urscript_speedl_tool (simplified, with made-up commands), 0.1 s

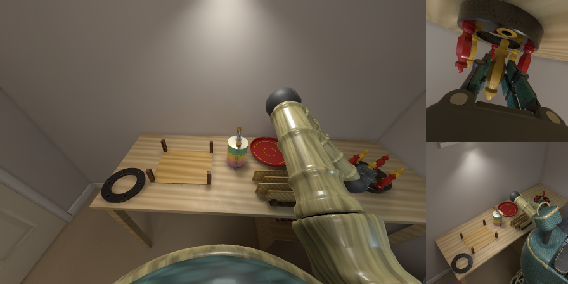R 794 594 466, 83 28 49, -51 0 86, 32. Base. Head -8 40. Camera 698, 0 64 77, 100 0 0

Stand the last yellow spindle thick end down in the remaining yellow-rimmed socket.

speedl(in_tool([0.049, 0.006, 0.016, 0.00, 0.00, 0.00]), a=5)
rq_move(255)
set_base([0.000, 0.000, 0.00])
set_head([0.00, 0.00])
